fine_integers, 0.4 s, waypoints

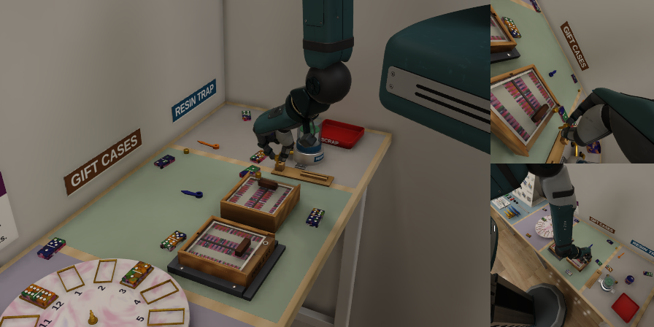R 516 22 87, 17 -30 -94, 88 47 0, 0, tips 15 37 124, 16 58 126, 7 45 63. Base. Camera -210 597 599, 72 -49 -50, -57 -82 0
51556,2166,8722,14611,24189,-2545,0,1508,3656,12433,1575,5793,12561,687,4471,6267,0,0,0

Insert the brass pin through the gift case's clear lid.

39571,13329,8605,10290,26094,-1831,0,1617,4951,12012,1769,4434,12082,686,4486,6224,3,0,1
